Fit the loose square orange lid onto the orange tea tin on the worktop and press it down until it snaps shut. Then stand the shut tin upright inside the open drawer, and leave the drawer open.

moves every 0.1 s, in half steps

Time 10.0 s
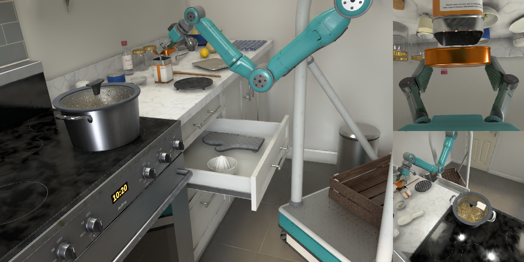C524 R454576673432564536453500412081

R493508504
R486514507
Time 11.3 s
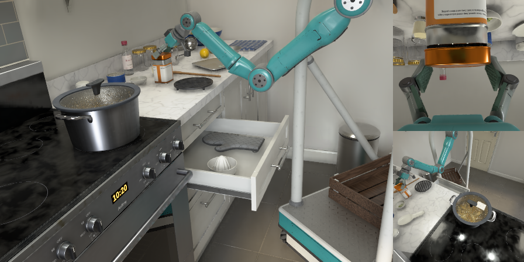C524 R449581675432564536453500412081

hold
hold
hold
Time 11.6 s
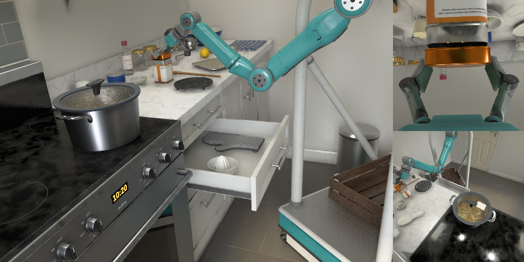C524 R449581675432564536453500412081

R503500501
R502504499
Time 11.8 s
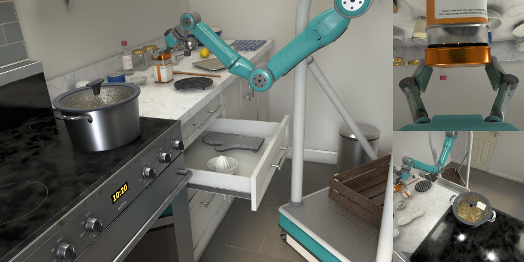C524 R449582676432564536453500412081

R502508499
R502510499
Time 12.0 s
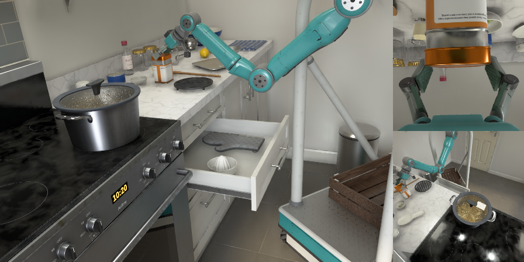C524 R449583675432564536453500412081

R503506501
hold
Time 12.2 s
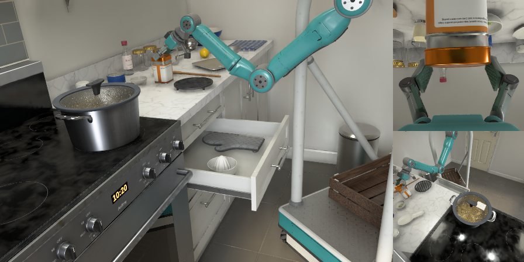C524 R449584676432564536453500412081

hold
hold
R503504498
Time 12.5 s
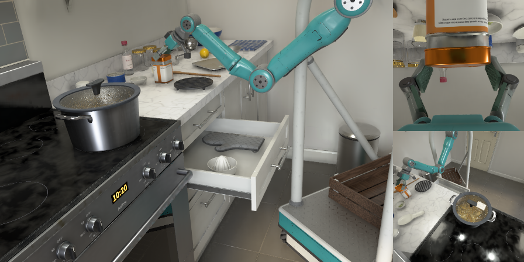C524 R449584676432564536453500412081

R503512498
R503516501
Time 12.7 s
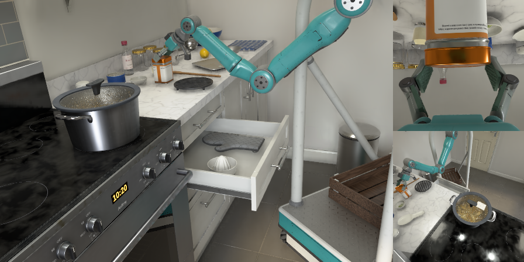C524 R449586675432564536453500412081

R503518501
R503522501
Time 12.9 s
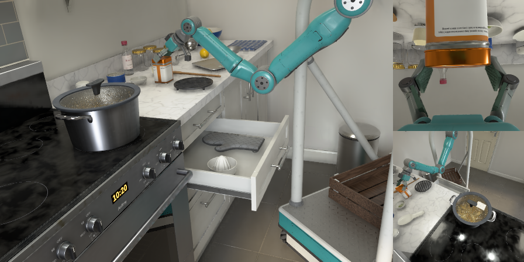C524 R449586675432564536453500412081

R503528501
R503516501
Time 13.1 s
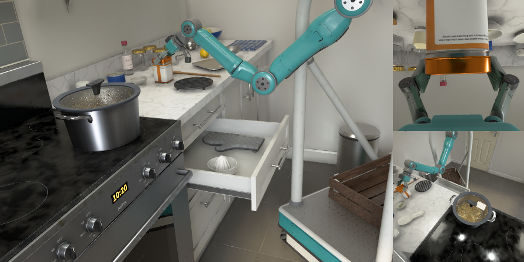C524 R449588675432564536453500412081

hold
hold
R502504499
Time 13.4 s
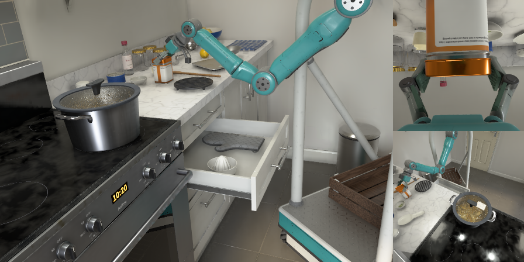C524 R449589675432564536453500412080

R502502499499500498511
hold
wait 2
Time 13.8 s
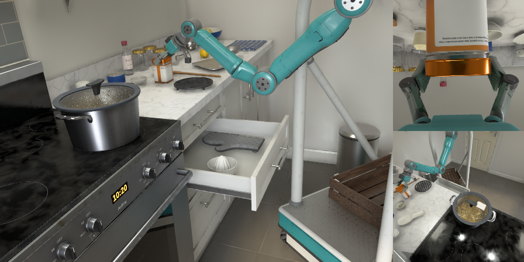C524 R449589675432564536453500412080

hold
hold
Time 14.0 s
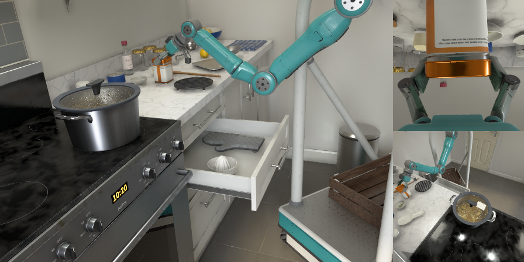C524 R449590675432564536453500412088

R503498501
hold
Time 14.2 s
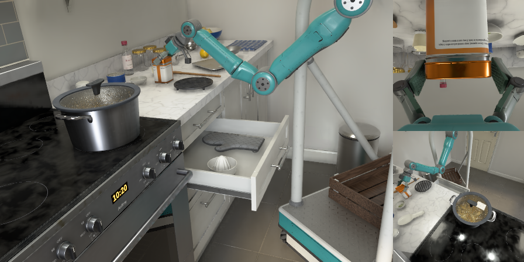C524 R449589675432564536453500412092

R503494501
R503488498
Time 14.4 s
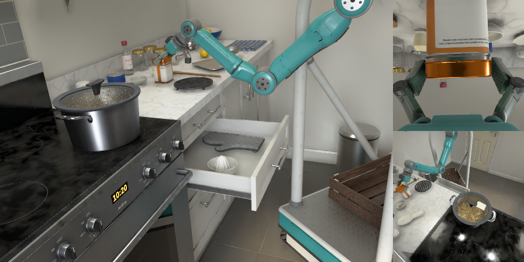C524 R449589675432564536453500412092

R506478498
R509464496
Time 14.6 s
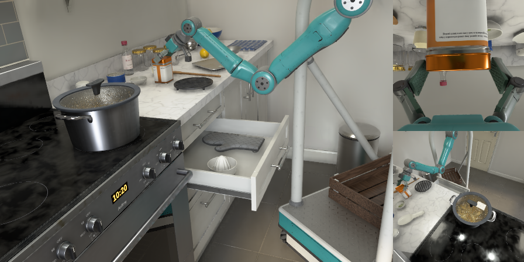C524 R450587675432564536453500412092

R509458496
R509464496
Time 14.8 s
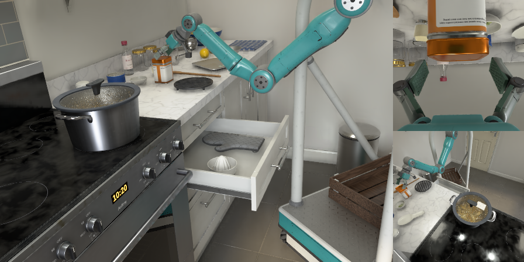C524 R451582675432564536453500412092

R508474497
R505484497
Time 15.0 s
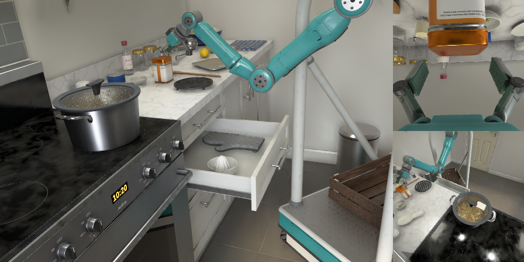C524 R451580674432564536453500412092

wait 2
R503496501500500500460
R503496501500500500460
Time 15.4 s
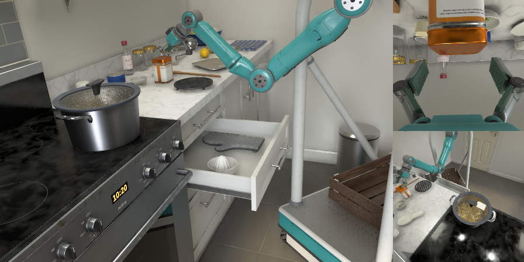C524 R451580674432564536453500412092

R503498501500500500460
hold
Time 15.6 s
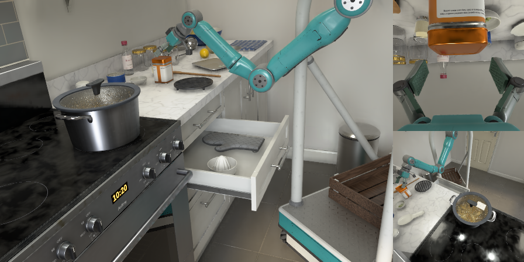C524 R451580674432564536453500412091

hold
R502496499500500500460
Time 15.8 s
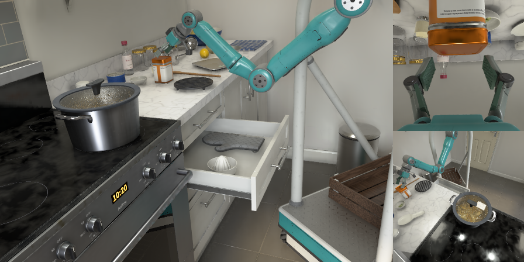C524 R451580674432565536453500412064

R502496499500500500468
hold
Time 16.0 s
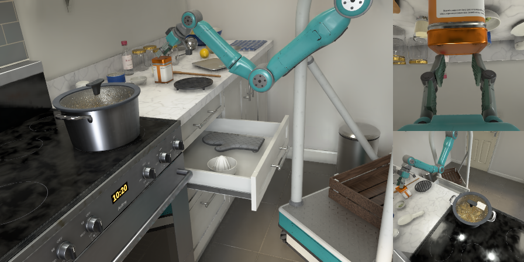C524 R451580674433565536453500412042

hold
R503502501
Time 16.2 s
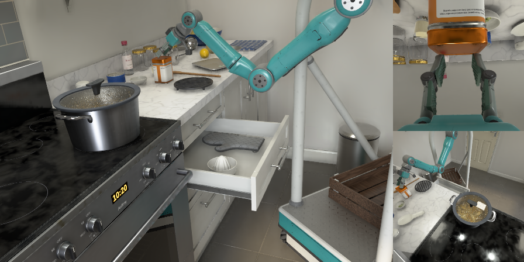C524 R451580674433565536453500412042

R503506501
R502512499
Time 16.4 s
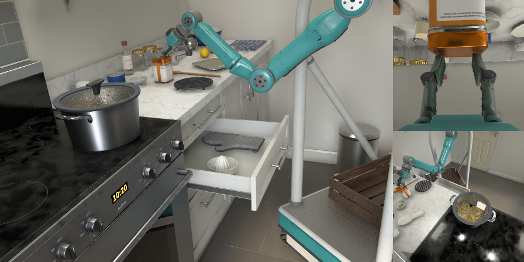C524 R451581675432564536453500412042

R503516498
R503522498
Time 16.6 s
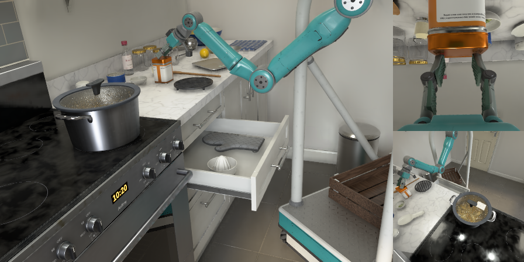C524 R451581674432563536453500412042

R503530498
R502538499
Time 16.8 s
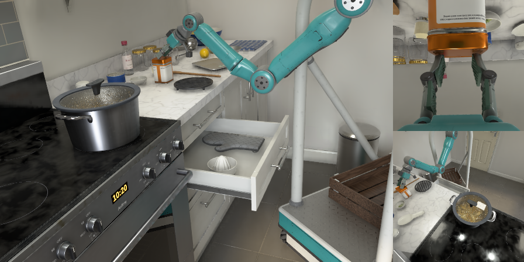C524 R451582674431562537453500412043

R502542499
R503544501
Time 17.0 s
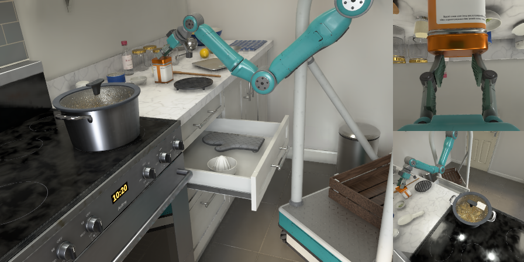C524 R451582674430561537453500412043

hold
hold
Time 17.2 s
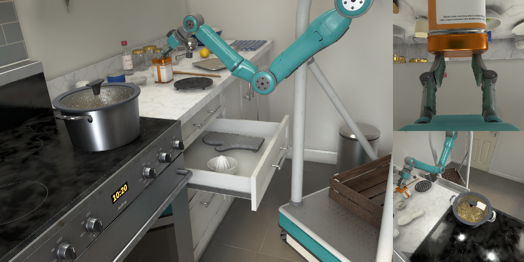C524 R451582674430561537453500412043

R502530499
R502518499
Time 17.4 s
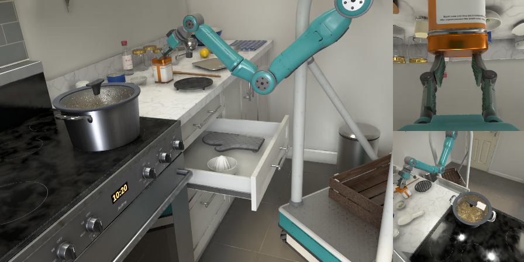C524 R451582674431562537453500412042

R502504499
R503494501497500495540
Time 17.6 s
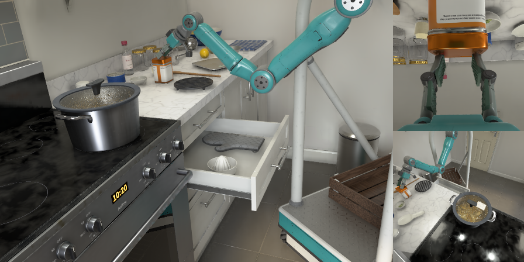C524 R451581674432564536453500412042

R503492501498500497540
R502492499499500498540
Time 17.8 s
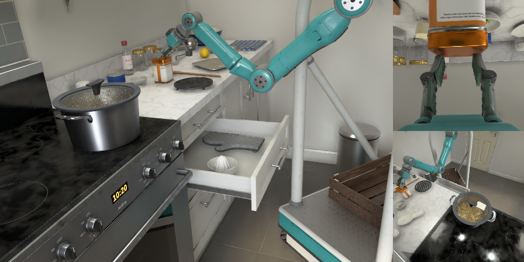C524 R451581675433564536453500412047

R502494499500500500540
R504496499500500500540
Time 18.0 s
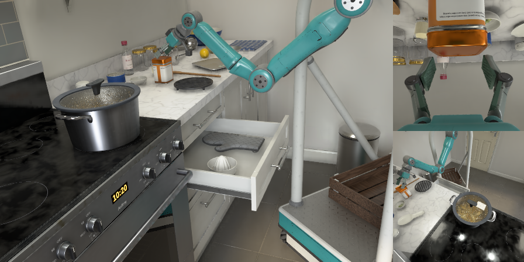C524 R451581674432564536453500412080

R504496499500500500524
hold
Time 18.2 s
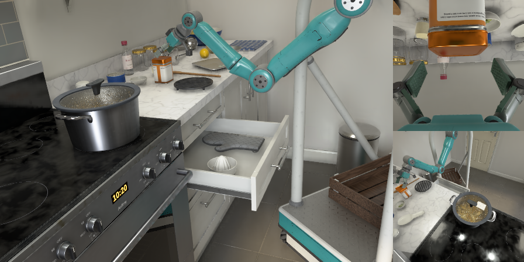C524 R451581674433564536453500412096

hold
R502498499
R502510499501500502500
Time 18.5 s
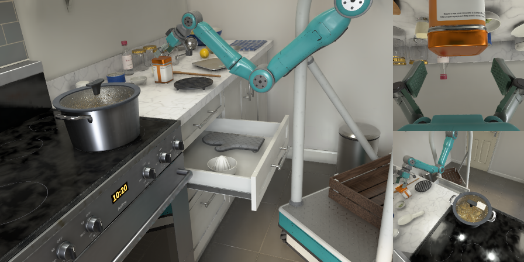C524 R451581674433564536453500412096

R503524501501500504500
R504540499502500506500
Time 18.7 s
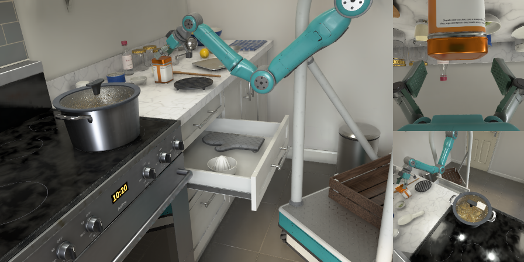C524 R451584674432563536453500412096

R503552498503500505500
R502556499504500507500
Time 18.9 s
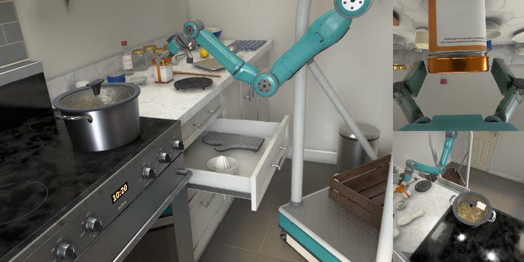C524 R451590674431562537453500412096

R503554501503500508500
R504544499502500506500
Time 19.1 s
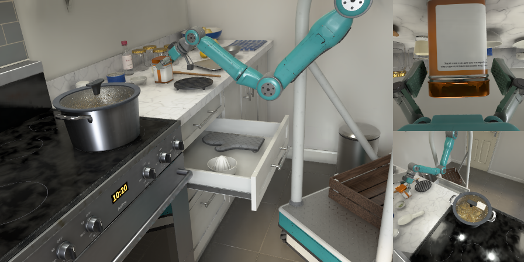C524 R451596674429559538453500412096

R503530498502500503500
R502512499
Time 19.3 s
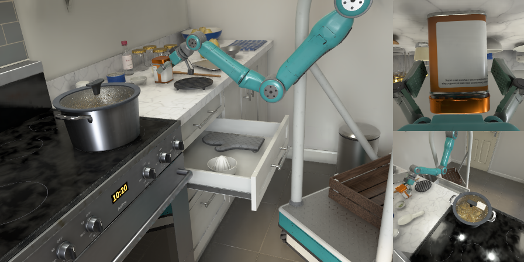C524 R451600674428558538453500412096

R502502499501500502500
hold
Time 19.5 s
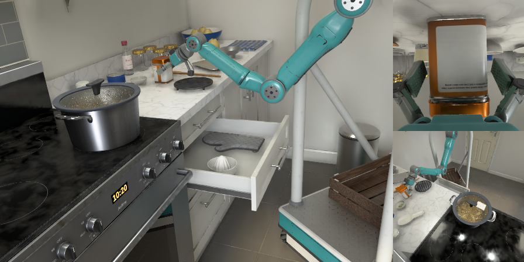C524 R451601674428558538453500412096

R503496501500500500460
R503496501500500500460
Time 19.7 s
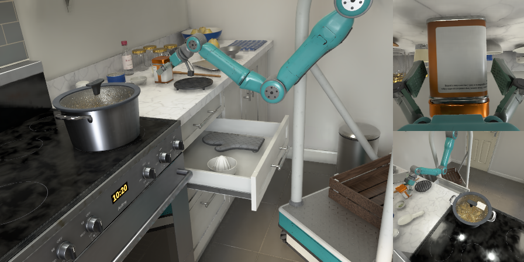C524 R451601674428558538453500412096

R502496499500500500460
R502496499500500500460
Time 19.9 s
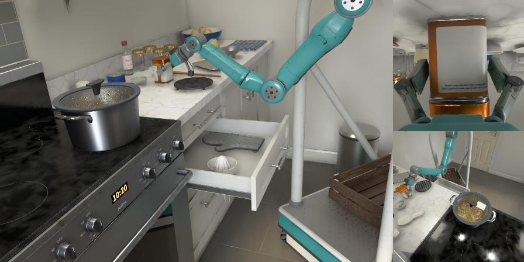C524 R451601674428558538453500412080

R503496501500500500460
R503498501500500500490
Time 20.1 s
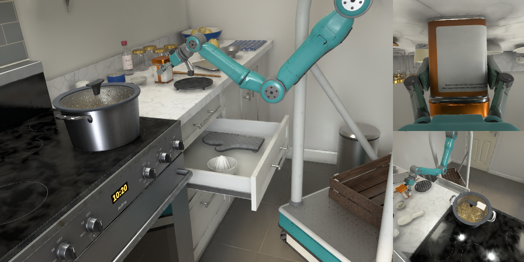C524 R451601674428558538453500412073

R503498501500500500490
R503498501500500500490
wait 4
R507486496500496500500
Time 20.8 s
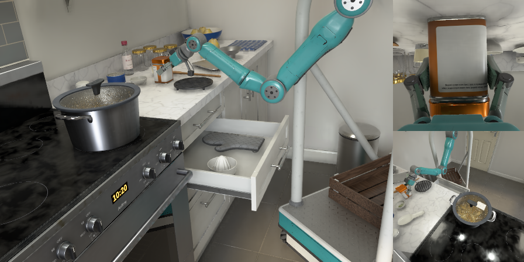C524 R451601674428558538453500412073

R513474491500494500500
R524456482500490500500
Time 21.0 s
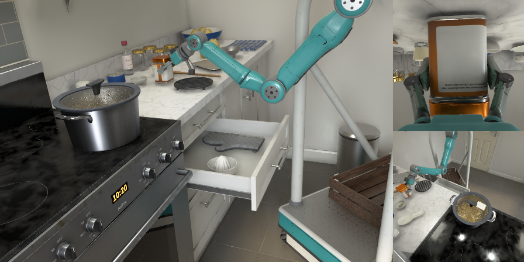C524 R452599673427558537455500411073

R536446471499484498500
R554446459499478498500
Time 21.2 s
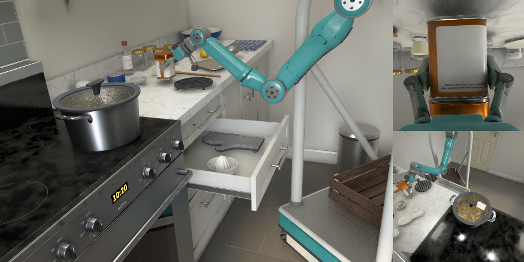C524 R456593670426559532461500408073

R569450449498474497500
R578458440498472494500
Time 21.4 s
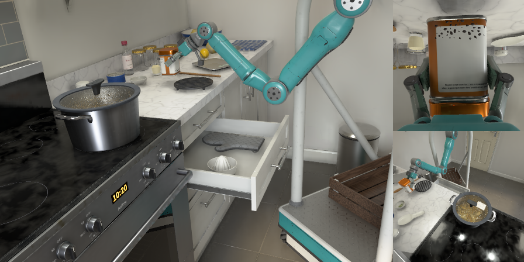C524 R464588665423560524470500405073

R581466438497474492500
R583474437497474492500
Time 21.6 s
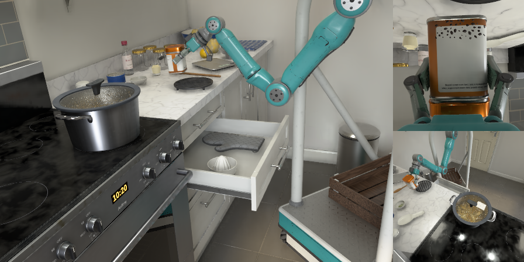C524 R472585658423562516479500402073

R585480436499474491500
R585484433500472493500
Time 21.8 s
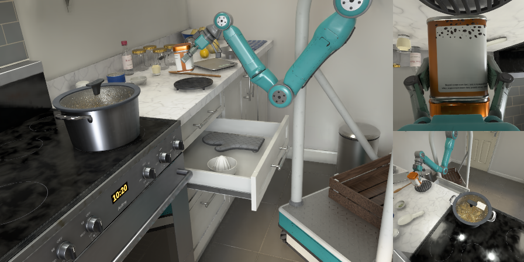C524 R482583650424564509489500401073

R585490433500472493500
R586496435498472494500
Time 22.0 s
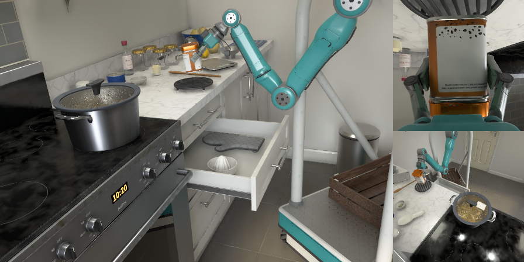C524 R491582643425566501500501400073

R585502436498472494500
R584510434499474496500
